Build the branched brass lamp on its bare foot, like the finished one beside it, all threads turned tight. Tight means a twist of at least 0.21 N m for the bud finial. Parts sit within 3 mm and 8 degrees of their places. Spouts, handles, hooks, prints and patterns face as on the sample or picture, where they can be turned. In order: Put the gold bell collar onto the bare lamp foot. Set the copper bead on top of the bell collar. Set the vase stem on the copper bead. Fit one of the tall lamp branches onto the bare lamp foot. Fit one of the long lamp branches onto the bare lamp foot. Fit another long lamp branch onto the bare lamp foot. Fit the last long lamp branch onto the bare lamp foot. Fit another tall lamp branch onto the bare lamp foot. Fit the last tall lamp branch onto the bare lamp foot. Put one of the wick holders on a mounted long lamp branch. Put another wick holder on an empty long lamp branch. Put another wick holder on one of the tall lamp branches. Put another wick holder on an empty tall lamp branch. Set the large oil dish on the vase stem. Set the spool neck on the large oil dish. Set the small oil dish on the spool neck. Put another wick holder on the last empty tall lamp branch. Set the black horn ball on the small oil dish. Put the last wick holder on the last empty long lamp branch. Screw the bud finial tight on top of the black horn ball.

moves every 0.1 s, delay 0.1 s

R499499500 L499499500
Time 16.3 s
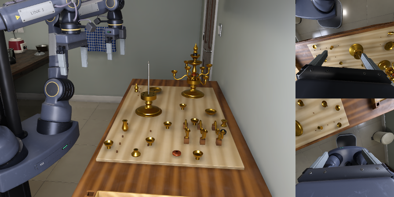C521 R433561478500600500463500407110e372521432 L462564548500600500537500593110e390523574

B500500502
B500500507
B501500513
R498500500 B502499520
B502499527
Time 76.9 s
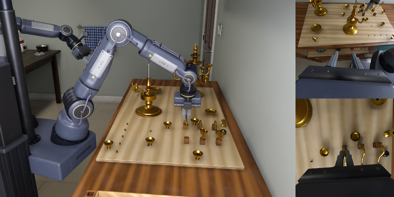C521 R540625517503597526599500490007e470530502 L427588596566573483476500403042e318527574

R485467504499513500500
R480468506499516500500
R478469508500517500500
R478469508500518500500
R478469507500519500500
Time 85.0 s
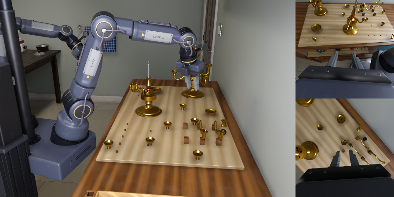C521 R548594520520595523576500435028e458524494 L427588596566573483476500403042e318527574

R528533492501481499500
R528533491501481499500
R527532493501482499500
R525531492501482499500
R523529492501482499500
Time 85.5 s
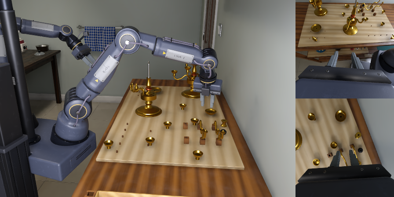C521 R564612516511595531593501464028e479536499 L427588596566573483476500403042e318527574

R520524494501483499500
R514517496501485499500
R508509498501490499500
R503504498500495499500
hold
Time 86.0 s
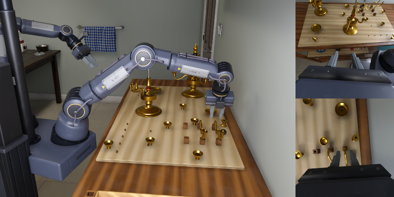C521 R573622514503594534599500490028e493551498 L427588595566573483476500403042e318527573

R499499499500500500500
hold
hold
R498499500
hold
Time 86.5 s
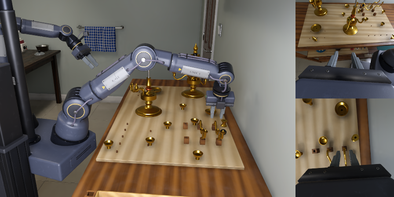C521 R573623514503594534600500490028e494552498 L427588595566573483476500403042e318527574

hold
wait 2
R499509500
R499519500
R499520500
R499514500
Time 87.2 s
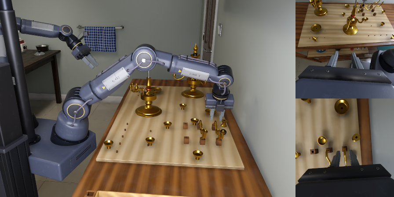C521 R573627514503594534600500490028e495553498 L427588596566573483476500403042e318527574

R498508499
R498503499
R499500500
R499499500
R499499500500500500472
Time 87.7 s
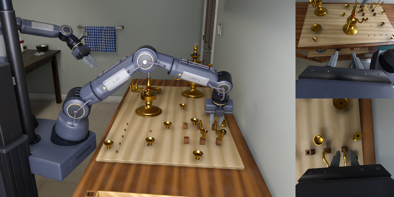C521 R573632514503594534600500490028e495554498 L427588595566573483476500403042e318527574

hold
hold
hold
hold
hold
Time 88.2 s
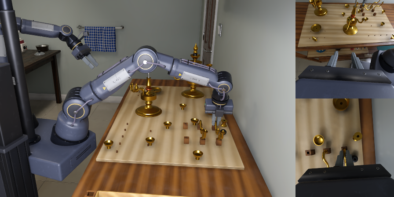C521 R573632514503594534600500490007e496554498 L427588596566573483476500403042e318527574

R499497499
R499490499
R499481498
R497474499
R494471501
R486468506
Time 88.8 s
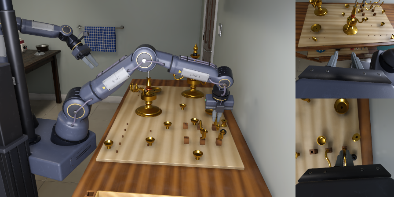C521 R573625514503594534600500490007e494552498 L427588596566573483476500403042e318527574

R476466512
R468466517
R464467519499500500500
R462469521
R461472522
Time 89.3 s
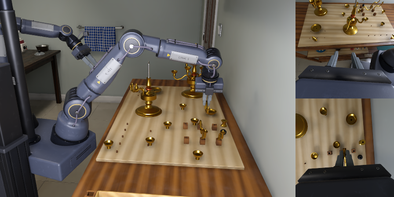C521 R560608521504594534599500490007e481538499 L427588596566573483476500403042e318527574

R459481522
R456489523499499501500
R455495525
R455497526
R455499525500500500500
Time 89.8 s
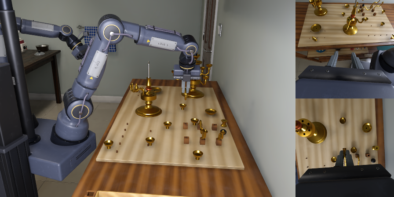C521 R538600534503595532600500491007e462526495 L427588596566573483475500403042e318527574

R453500526
R454504525
R454507525499500500500
R457509524
R460509522
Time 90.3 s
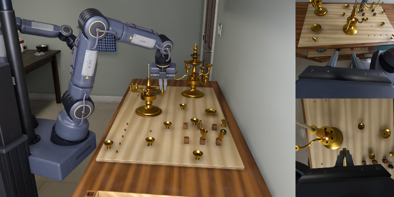C521 R513602548504595531600499490007e449521488 L427588596566573483475500403042e318527574

R468507517
R477505512
R485503507
R493501503
hold
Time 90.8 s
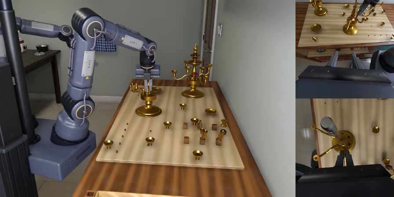C521 R498606556504595531600499490007e446521485 L427588596566573483476500403042e318527574

hold
hold
R499499499499500500500
hold
hold
hold
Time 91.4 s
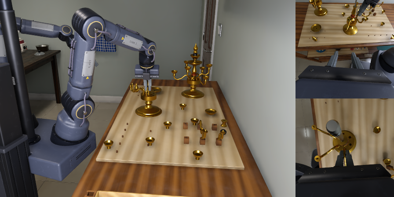C521 R498606557503595530600499490007e446521485 L427588596566573483476500403042e318527574

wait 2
R499501499501499500500
R499504500
R499506500
R499506499
R499507499
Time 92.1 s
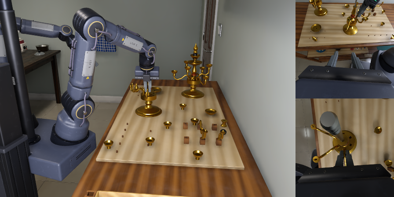C521 R498608557503595531600500491007e447521486 L427588596566573483476500403042e318527574

R499508499
R499508499
R499507499
R499505499
R499502499
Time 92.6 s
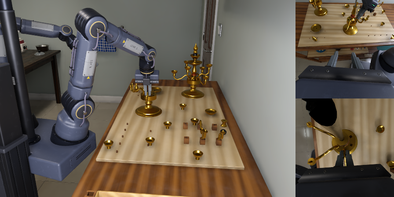C521 R497613557503595531600500491007e448521487 L427588596566573483476500403042e318527574

hold
hold
hold
R499499499500500500513
hold
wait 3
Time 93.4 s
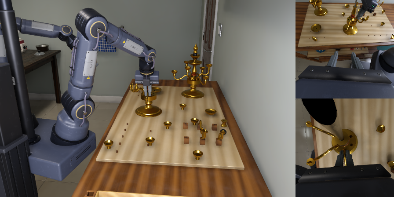C521 R497613557503595531600500491015e448521487 L427588596566573483476500403042e318527574

hold
R500493496
R501482489
R505479478
R512486468
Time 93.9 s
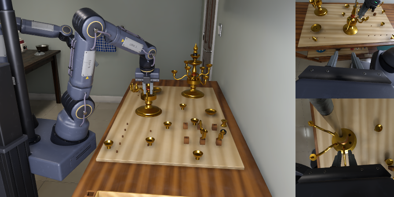C521 R498608553503595531600500491020e446521485 L427588596566573483475500403042e318527574

R518494461499500500508
R521498456
R525499458499500500500
R530499461
R535499466499500500500
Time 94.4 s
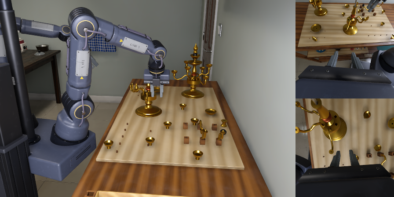C521 R510606533503595530600500491028e442521483 L427588596566573483476500403042e318527574

R539500469498501500500
R540502473
R541504476499500500500
R541510482499500500500
R541518489
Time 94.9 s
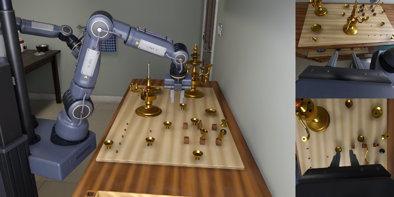C521 R532607518502596528600500491028e455523492 L427588596566573483476500403042e318527574

R540523494
R539525496499500499500
R534523497498501499500
R527518498
R518512499
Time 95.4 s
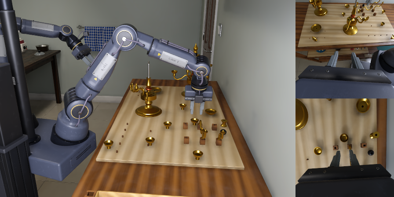C521 R553620516502597526600500491028e476534501 L427588596566573483476500403042e318527574

R509505499500500500500
R503501500
hold
hold
hold
hold
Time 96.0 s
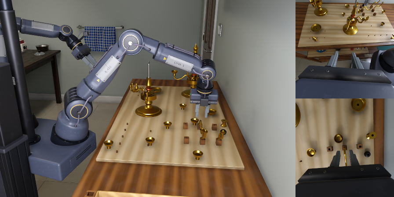C521 R557623516502597526600500490028e482539503 L427588596566573483476500403042e318527574

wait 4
R498510499
R498520499
R499521499
R499515500
R498508500
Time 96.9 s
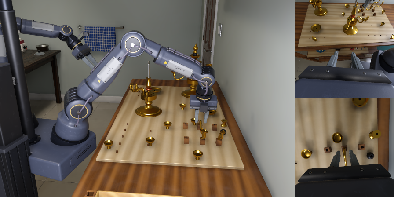C521 R557630515502597526600500490028e484540503 L427588596566573483476500403042e318527574

R499503500
hold
hold
R499498499500500499472
hold
R498499499500500500500
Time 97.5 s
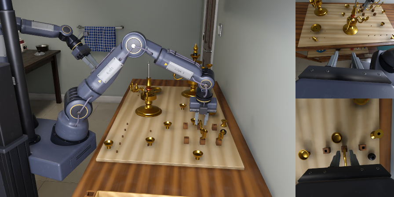C521 R557632516503597526600500490028e484541504 L427588596566573483476500403042e318527574

hold
hold
hold
R499497500
R499490499
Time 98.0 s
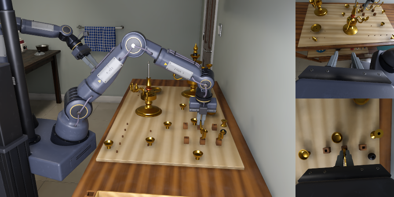C521 R556632515502597526600500490007e484541503 L427588596566573483476500403042e318527574

R499480499
R498473500500499500500
R496470501500497500500
R493472505500492500500
R489476510500487500500
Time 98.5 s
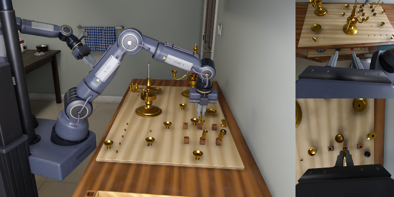C521 R556620516501597526600500494007e481538503 L427588596566573483476500403042e318527574

R487479514500484500500
R485480515499482500500
R484481515499482500500
R484481515500482500500
R485481514500482500500
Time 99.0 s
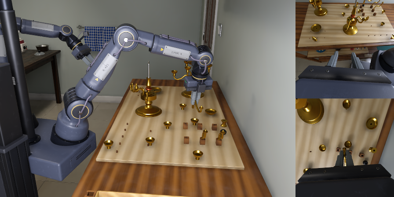C521 R549610524494597524597500525007e477534503 L427588596566573483476500403042e318527574

R485480515500481500500
R485482515500481500500
R484484516500482500500
R483488518500481499500
R482493518500481499500
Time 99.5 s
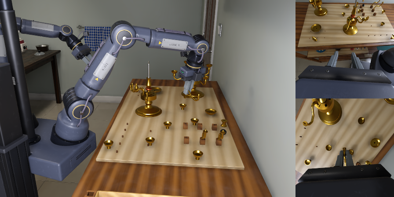C521 R541601532486597520582500557007e474532503 L427588596566573483476500403042e318527574

R481497519500482500500
R481498520500482500500
R480499521500481500500
R481499519500482500500
R481499519500482500500
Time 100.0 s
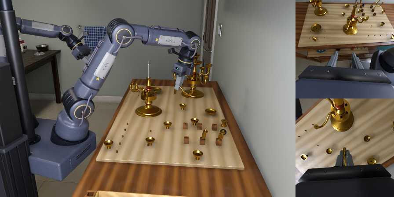C521 R531600543480597514557500582007e471531504 L427588596566573483476500403042e318527574

R481499520500481499500
R481499520500481499500
R481500519500482500500
R481502520500481500500
R482504519500481500500
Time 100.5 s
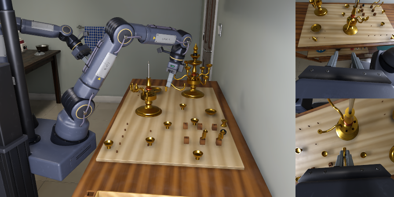C521 R521600554477597506526500597007e470530507 L427588596566573483476500403042e318527574

R482505519500482499500
R482505519500482499500
R483505518500481500500
R484506517501482500500
R486505514501482499500
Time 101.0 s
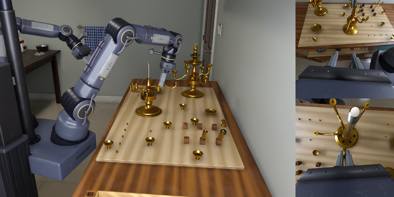C521 R513604564477597498491500600007e471531511 L427588596566573483476500403042e318527573

R488503512500482499500
R491502509500483500500
R493502507500485500500
R495501503500490500500
R497500501500494500500
